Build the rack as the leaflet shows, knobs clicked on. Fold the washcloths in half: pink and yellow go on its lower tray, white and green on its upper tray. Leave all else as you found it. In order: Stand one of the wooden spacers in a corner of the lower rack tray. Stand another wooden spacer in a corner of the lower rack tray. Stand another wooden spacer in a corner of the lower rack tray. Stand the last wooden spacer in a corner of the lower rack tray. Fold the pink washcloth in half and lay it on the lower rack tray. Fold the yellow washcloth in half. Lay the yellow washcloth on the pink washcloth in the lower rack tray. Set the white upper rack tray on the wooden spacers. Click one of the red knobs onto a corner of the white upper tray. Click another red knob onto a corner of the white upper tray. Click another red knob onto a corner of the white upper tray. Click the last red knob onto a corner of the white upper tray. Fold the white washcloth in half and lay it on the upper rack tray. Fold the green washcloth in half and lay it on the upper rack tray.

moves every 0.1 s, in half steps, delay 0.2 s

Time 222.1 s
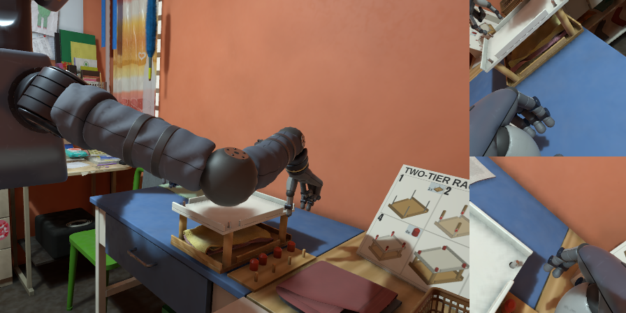C510 R546572474500600500566500575071t515505624i524590625m506591625r490540566l479539559e497529383 L441580554500600500429500571035t515478624i521428625m504428625r488427622l473426609e349527563

R497526503t500505500m500495500
R499528502t500505500i500495500m500495500
R499530502499502498500t500504500i500495500m500495500
R496534501t500504500i500495500m500495500
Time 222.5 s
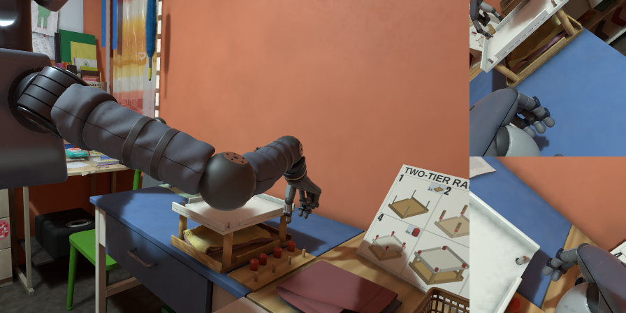C510 R546577475499600500567500574059t515511624i524584625m506585625r490540566l479539559e496531384 L441580554500600500429500571035t515478624i521428625m504428625r488427622l473426609e349527563

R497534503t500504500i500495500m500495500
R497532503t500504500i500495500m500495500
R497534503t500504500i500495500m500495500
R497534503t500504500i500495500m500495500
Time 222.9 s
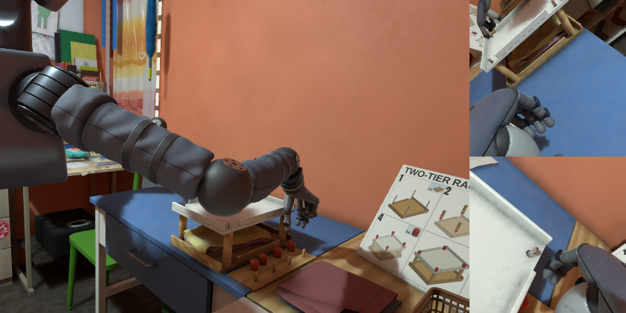C510 R546584475500600500568500573049t515515624i524579625m506579625r490540566l479539559e495534384 L441580554500600500429500571035t515478624i521428625m504428625r488427622l473426609e349527563

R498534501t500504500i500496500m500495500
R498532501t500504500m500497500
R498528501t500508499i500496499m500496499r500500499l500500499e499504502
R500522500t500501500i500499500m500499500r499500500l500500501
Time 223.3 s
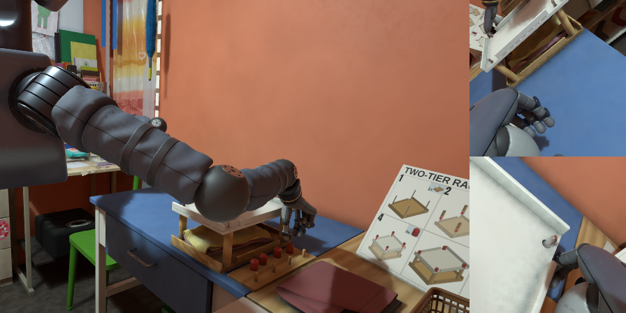C510 R545592475500600500568500573037t515520624i524572625m506572625r490540566l479539559e494537385 L441580554500600500429500571035t515478624i521428625m504428625r488427622l473426609e349527563

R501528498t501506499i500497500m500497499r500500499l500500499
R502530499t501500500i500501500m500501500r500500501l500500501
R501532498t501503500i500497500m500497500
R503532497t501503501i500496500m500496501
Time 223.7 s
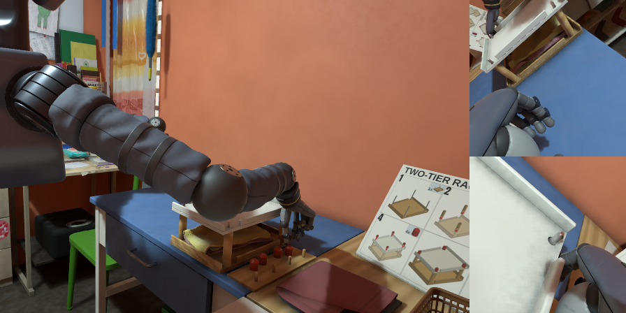C510 R545593476501600500568500573033t514522624i524569625m506569625r490540565l479539559e494537386 L441580553501600500429500571035t515478624i521428625m504428625r488427622l473426609e349526563

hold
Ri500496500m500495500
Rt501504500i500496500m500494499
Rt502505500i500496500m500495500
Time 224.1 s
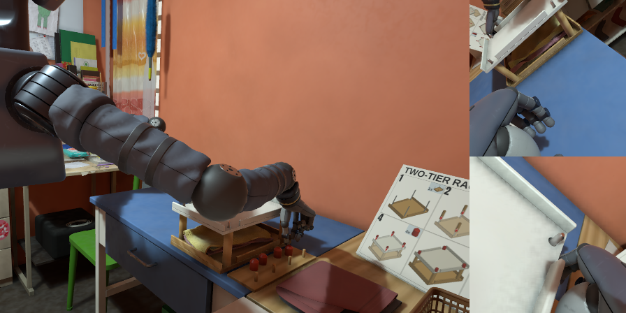C510 R545593476500600499568500573030t514521624i524566625m506566626r490540566l479539560e494537386 L441580553501600500429500571035t515478624i521428625m504428625r488427622l473426609e349527563

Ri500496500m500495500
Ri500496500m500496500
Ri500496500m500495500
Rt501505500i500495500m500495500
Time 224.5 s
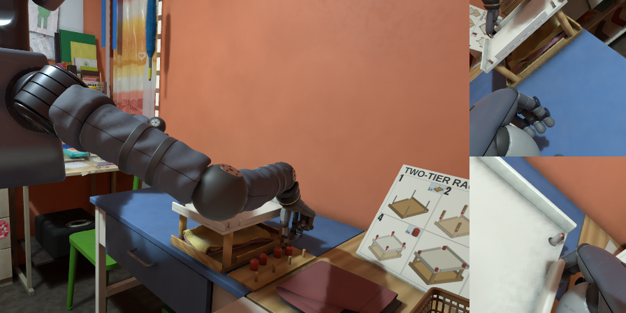C510 R545593476500600499568500573023t514522624i524561625m506559625r490540566l479539560e495537386 L441580553501600500429500571035t515478624i521428625m504428625r488427622l473426609e349527563

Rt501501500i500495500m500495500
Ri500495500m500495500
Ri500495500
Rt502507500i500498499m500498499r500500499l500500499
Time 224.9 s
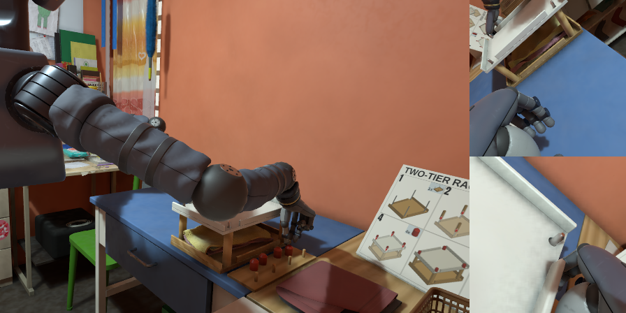C510 R545593476500600499568500573018t514522624i524556625m506554625r490540566l479539560e495537386 L441580553501600500429500571035t515478624i521428625m504428625r488427622l473426609e349527563

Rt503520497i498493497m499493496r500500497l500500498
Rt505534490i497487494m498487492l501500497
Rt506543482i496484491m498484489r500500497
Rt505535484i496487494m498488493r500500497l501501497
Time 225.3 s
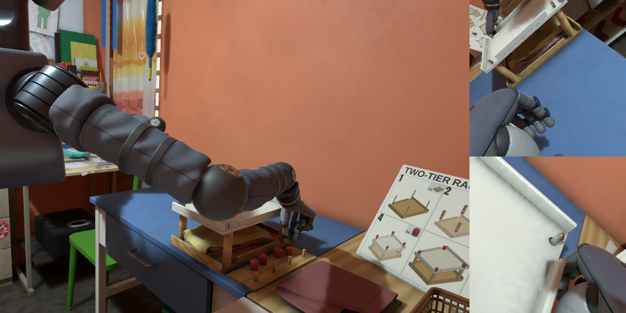C510 R544593476500600499568501573009t514524624i523549623m506547623r490540565l479539559e495537386 L441580553501600500429500571035t515478624i521428625m504428625r488427622l473426609e349527563

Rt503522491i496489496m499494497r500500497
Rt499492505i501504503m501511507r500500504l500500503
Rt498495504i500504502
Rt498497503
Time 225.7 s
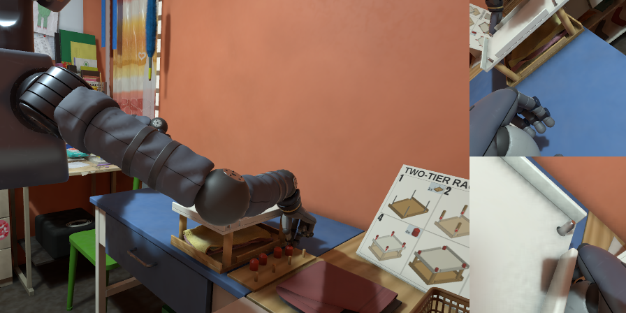C510 R546598476500600499568501573000t516542620i524547624m505539619r490540561l479540555e494539386 L442581554500600500429500571035t515478624i521428625m504428625r488427622l473426609e349527563

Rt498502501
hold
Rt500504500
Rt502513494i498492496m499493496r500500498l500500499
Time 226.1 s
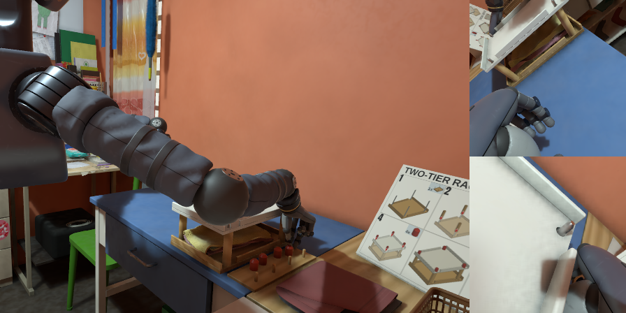C510 R545597476500600500568500573000t515539624i524551626m506551626r490540566l479539559e494539386 L442580554500600500429500571035t515478624i521428625m504428625r488427622l473426609e349526563

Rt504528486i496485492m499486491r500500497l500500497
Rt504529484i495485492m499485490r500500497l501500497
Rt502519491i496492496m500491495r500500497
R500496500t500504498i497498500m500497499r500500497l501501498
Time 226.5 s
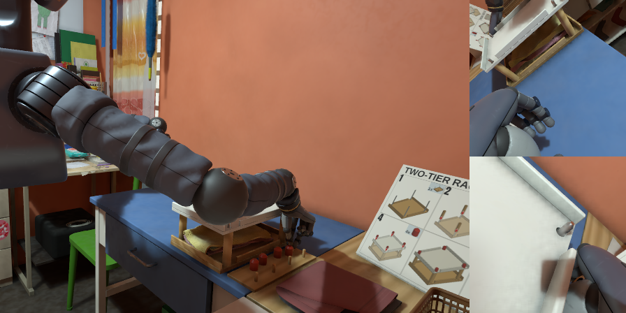C510 R545597475500600500568500573000t515544623i525548624m505549624r490540565l479539558e494539386 L441580554500600500429500571035t515478624i521428625m504428625r488427622l473426609e349526563

R500492500t499495502i498502501m500502502r500500497l500500498
R500486500t498492502i500501501m500503502r500500497l500500498
R499482498r500500497l500500498
R499480498500498500500t498493501m500504502r499501499l500501499
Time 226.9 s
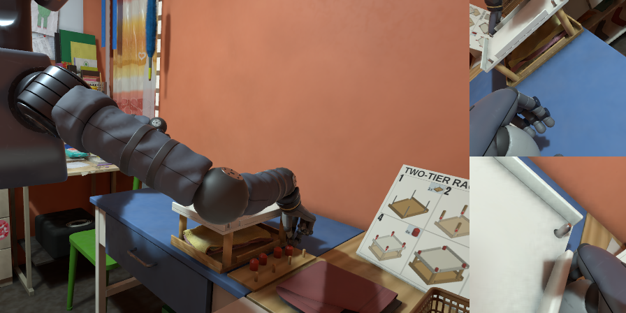C510 R545596475500600500568500573000t515549621i525550625m505546623r490540561l479540555e494538386 L441580554500600500429500571035t515478624i521428625m504428625r488427622l473426609e349526563

R499482496500494500500t497493501i501500500m499504502
R498484492500490500500t497491502i501504501m499508503r500500502l500500502
R497488490500486500500t497486503i502509502m499513504
R496494491501482502500t497483503i501512502m500517504r500500506l500499505
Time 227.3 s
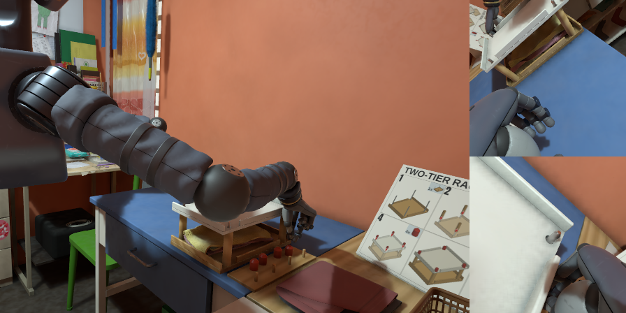C510 R545592475500600500567500575000t516548620i525550626m505545622r490541559l479540554e494537385 L441580554500600500429500571035t515478624i521428625m504428625r488427622l473426609e349526563

R495496489501482502500i501512502m500512502
R497498488500482500500t500491501i501511500m501508500l500499504
R495498489500482500500i500510500
R495498489500482500500t501495501i499508498m501505500
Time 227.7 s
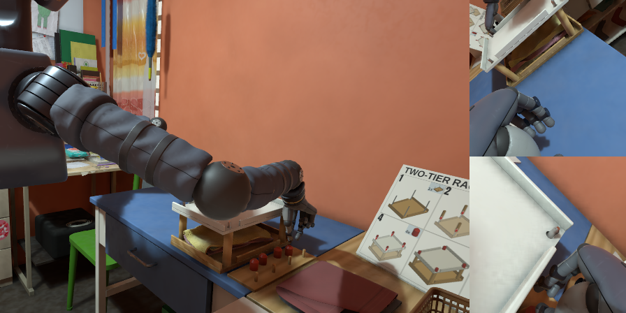C510 R544591472500600500556500583013t512531623i526558628m504561626r490540565l478539559e494535382 L442580554500600500429500571035t515478624i521428625m504428625r488427622l473426609e349526563

R495498489500482500500m501504500
R495498489500482500500t501496501i499505499m501505500
R496502491500484500500t501495500i499505499m501505499
R496508493500488500500
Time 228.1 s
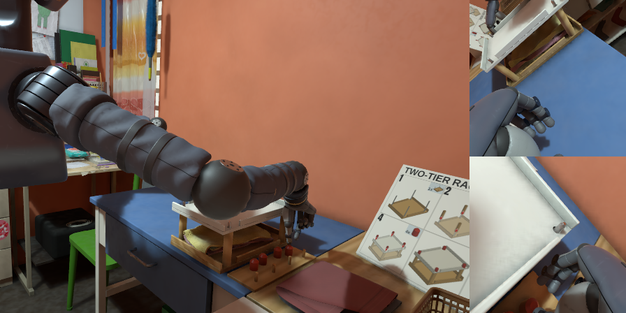C510 R543590470500600500543500590027t513526624i525568626m506567626r490540566l478539560e494534380 L441580554500600500429500571035t515478624i521428625m504428625r488427622l473426609e349527563

R497514495500492500500t501498500i499501499
R499514498
R500512500
R500512500
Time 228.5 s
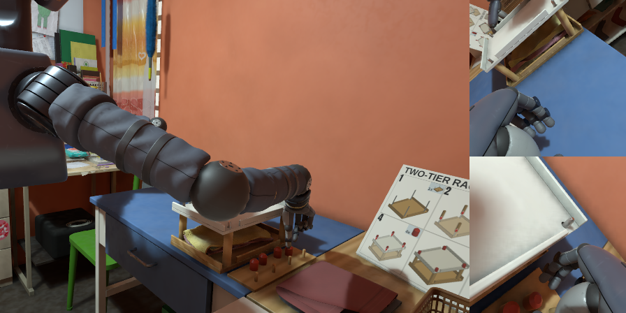C510 R542592469500600500536500593035t515522624i524571625m506571625r490540566l478539560e494534379 L441580554500600500429500571035t515478624i521428625m504428625r488427622l473426609e349527563

R498512501
R498512501
R500512500
R500512500
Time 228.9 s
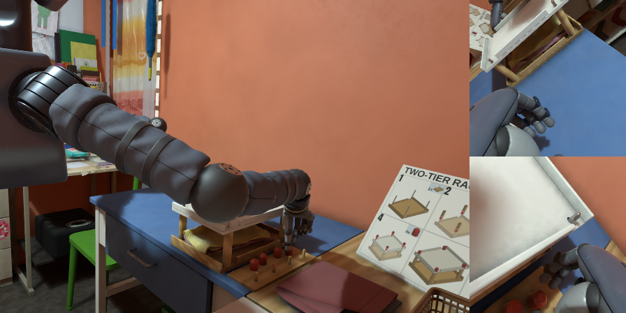C510 R542595469500600500536500593034t515522624i524571625m506571625r490540566l478539560e494535379 L441580554500600500429500571035t515478624i521428625m504428625r488427622l473426609e349527563

R499510498
R499508498
R500504500
hold
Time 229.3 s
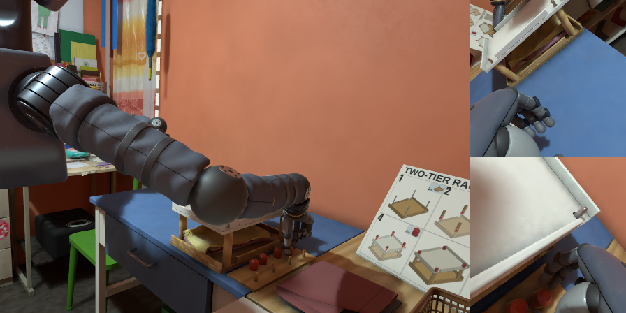C510 R542597469500600500536500593034t515522624i524571625m506571625r490540566l478539560e493536380 L442580554500600500429500571035t515478624i521428625m504428625r488427622l473426609e349527563

hold
Rt500502500i500499500m500498500
Rt500505500i500496500m500496500
Rm500496500
R500500500t500504500i500497500m500495500
Rt500504500i500497500m500495500
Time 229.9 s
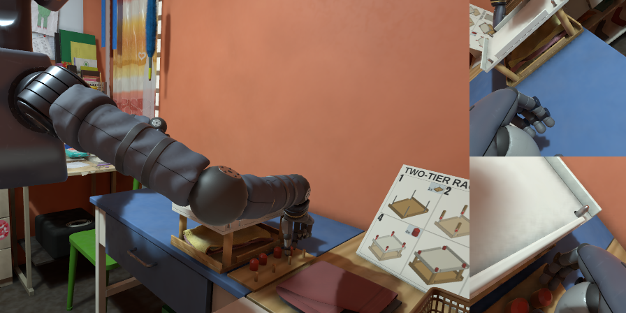C510 R542598469500600500536500593029t515525624i524569625m506569625r490540566l478539560e493536380 L441580554500600500429500571035t515478624i521428625m504428625r488427622l473426609e349527563

Ri500497500m500495500
Rt500504500i500497500m500495500
Rt500504500i500496500m500495500
Rm500495500
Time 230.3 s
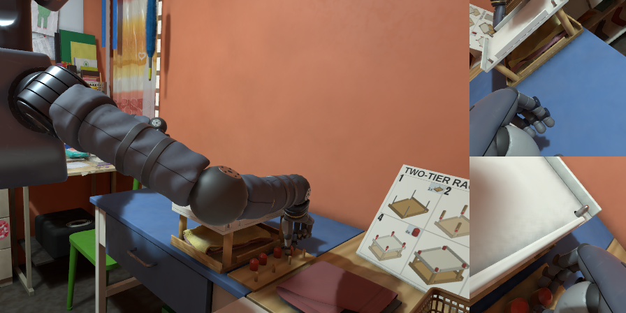C510 R542598469500600500536500593020t515529624i524565625m506563625r490540566l478539560e493536380 L441580554500600500429500571035t515478624i521428625m504428625r488427622l473426609e349527563

Rt500499500i500496500m500501500
Rt500503499i500501500m500498499
Rt500508498i499499499m500497498r500500499l501500499
Rt501510497i499498499m500495498r500500497l501500497
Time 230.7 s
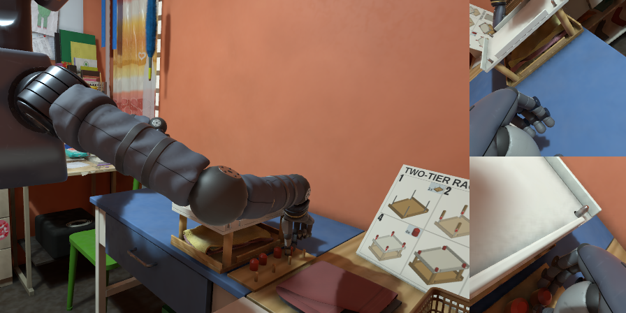C510 R542598469500600500536500593017t515529625i524562625m506561626r490540566l478539560e493536380 L441580554500600500429500571035t515478624i521428625m504428625r488427622l473426609e349527563

Rt500506499m500496499
Rt500507498r500500497l501500497
Rm500495498r500500497l501501497
hold
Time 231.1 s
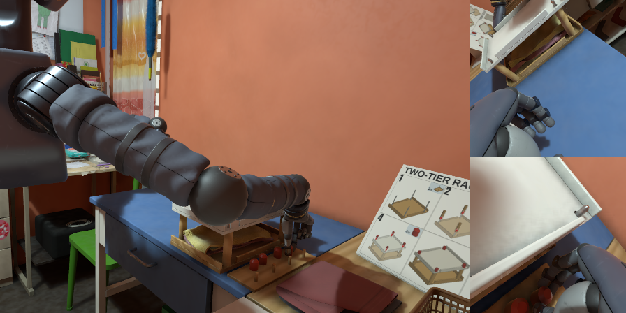C510 R542598469500600500536500593016t515531624i523563625m506561626r490540563l479539557e493536380 L441580554500600500429500571035t515478624i521428625m504428625r488427622l473426609e349527563

Ri500497499r500500497l500500498
R500492500l500500498
R501480498r500501497l500500498
R501458498t500508498l500501498
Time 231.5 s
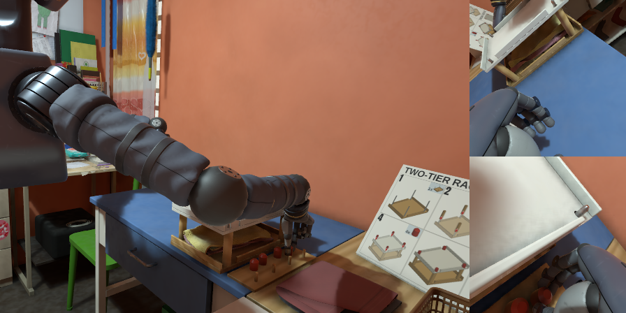C510 R542598469500600500536500593015t515531624i523563625m507560625r490540560l479540555e493536380 L441580554500600500429500571035t515478624i521428625m504428625r488427622l473426609e349527563

R501440498500498500500
R501430498500496500500r500501499l500501499e508470492
R502428499500494500500t500509498i499497499m499495498l500501499e509470494
R500430500501490502500r499501499
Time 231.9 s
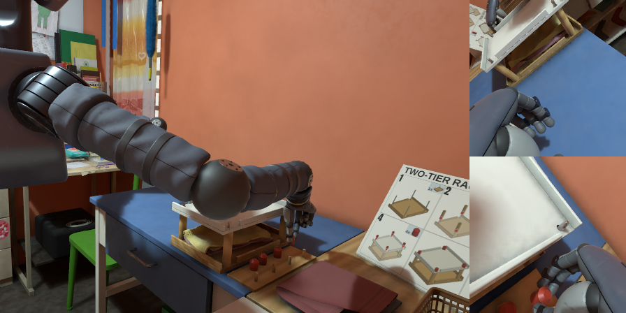C510 R543587468500600500535500594015t515531624i524562625m507560625r490541557l479540552e494533378 L441580554500600500429500571035t515478624i521428625m504428625r488427622l473426609e349526563

R500430500501488502500r499501499l500501499
R500430500500488500500
R499432502500486500500
R499446511500478500500
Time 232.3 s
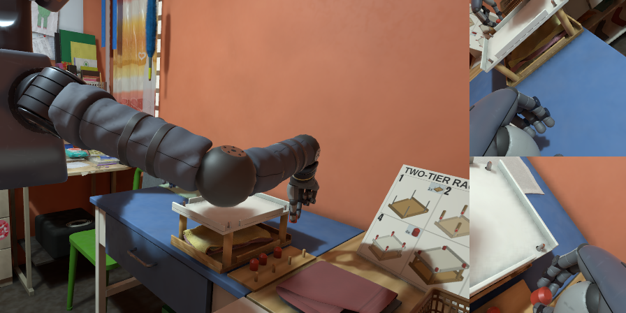C510 R543574468500600500529500596015t515532624i523563625m506560625r490542556l478541551e496528378 L442580554500600500429500571035t515478624i521428625m504428625r488427622l473426609e349527563

R497466521500470500500
R497484528500466500500
R497494528500466500500
R497500528498468501500i500496499
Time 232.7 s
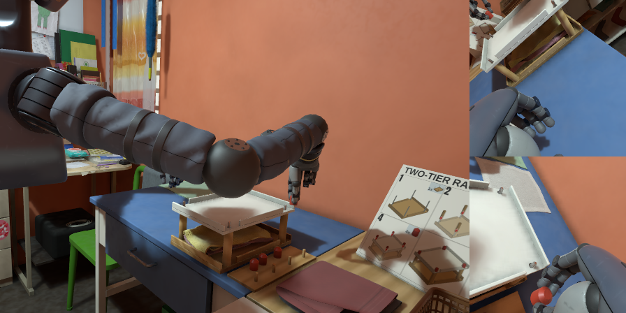C510 R543562471500600500513500599015t515532624i523563625m506560625r490542556l478542551e498525382 L441580554500600500429500571035t515478624i521428625m504428625r488427622l473426609e349527563

R497500528500468500500
R495500528500468500500
R497500528500468500500t500508498
R497500528500466500500t500507498i499497499m500496498r500501500
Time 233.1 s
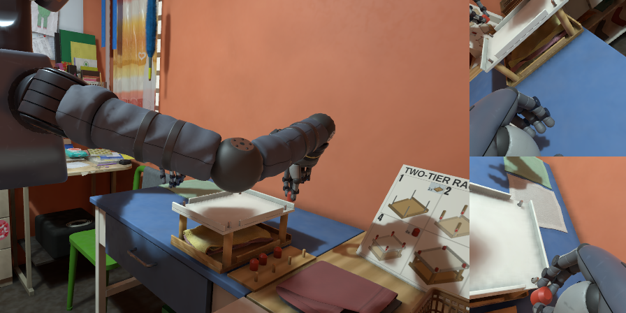C510 R542561478500600500484500599015t515532624i524562625m506560625r490542556l478542551e500526393 L441580554500600500429500571035t515478624i521428625m504428625r488427622l473426609e349527563

R497500528500466500500
R494502526499470498500
R494506524499472498500m500496499
R498514517500478500500
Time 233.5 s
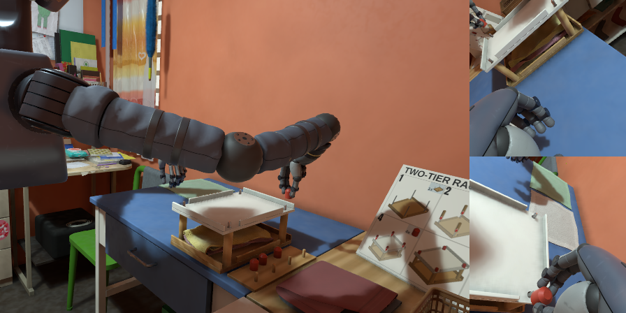C510 R541561484500600500460500591015t515532624i523562625m506560625r490543556l478542551e500525406 L442580554500600500429500571035t515478624i521428625m504428625r488427622l473426609e349527563

R499522511500486500500
R499522504
R501514502
R502506499
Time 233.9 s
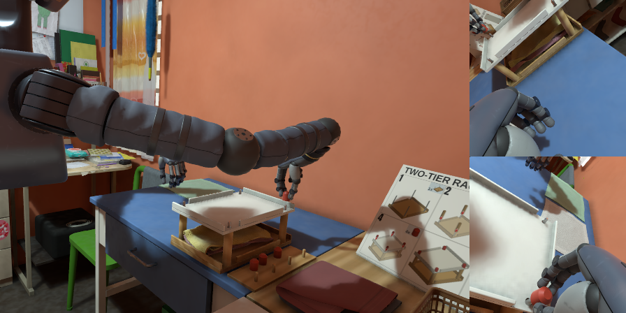C510 R540565487500600500447500585015t515532624i523562625m506560626r490543556l478542551e500524415 L441580554500600500429500571035t515478624i521428625m504428625r488427622l473426609e349527563

R500502500
hold
hold
hold
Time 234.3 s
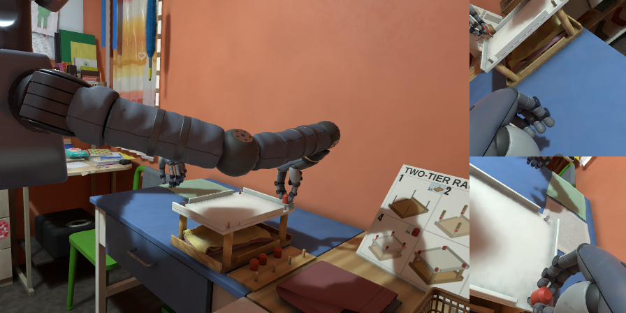C510 R540567487500600500447500585015t515532624i523562625m506560626r490543556l478542551e499525416 L441580554500600500429500571035t515478624i521428625m504428625r488427622l473426609e349527563

R499502498
R500504500
R500506500
R500506500
R500506500
